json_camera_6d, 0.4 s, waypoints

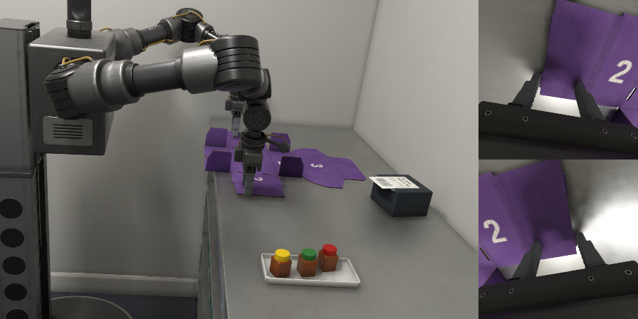R 21 74 1310, -11 91 40, 7 41 -91, 57. L -17 -105 1777, -11 95 29, 8 30 -95, 57. Base. Camera 543, 11 -93 -35
{"right": {"position": [0.021, 0.074, 1.310], "rotation": [0.991, 0.077, 0.106, 0.065, 0.406, -0.911], "gripper": 0.057}, "left": {"position": [-0.017, -0.105, 1.777], "rotation": [0.991, 0.076, 0.112, 0.084, 0.303, -0.949], "gripper": 0.057}, "base": [0.000, 0.000, 0.000]}

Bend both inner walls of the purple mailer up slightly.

{"right": {"position": [0.024, 0.040, 1.310], "rotation": [0.992, 0.075, 0.106, 0.065, 0.419, -0.906], "gripper": 0.055}, "left": {"position": [-0.013, -0.129, 1.755], "rotation": [0.991, 0.076, 0.108, 0.082, 0.290, -0.954], "gripper": 0.055}, "base": [0.000, 0.000, 0.000]}
